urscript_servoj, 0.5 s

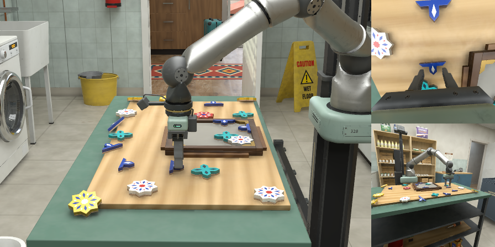R joints 40 55 -29 75 29 58 16, 386 -531 43, 0 0 -100, -100 0 0, 46. Torso joints 511. Camera 1588 -478 529, -95 -3 -31, -3 100 -1
servoj([0.6999, 0.9594, -0.5112, 1.3040, 0.4986, 1.0042, 0.2753])
rq_move(148)
set_torso([0.511])

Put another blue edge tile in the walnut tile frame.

servoj([0.7054, 0.9789, -0.5036, 1.3020, 0.5050, 0.9865, 0.2717])
